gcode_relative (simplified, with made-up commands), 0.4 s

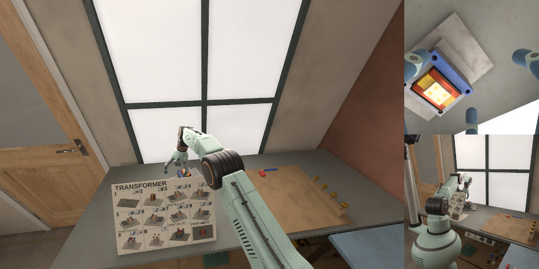R 631 275 127, -12 28 -95, 70 71 12, 108, tips 0 -62 147, 53 31 146, -54 31 147. Base. Camera 57 198 734, 84 -11 -53, -13 -99 0

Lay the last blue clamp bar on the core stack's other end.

G91 G1 X5.6 Y-42.2 Z22.1 A-1.0 B0.5 C-5.4 S108.1
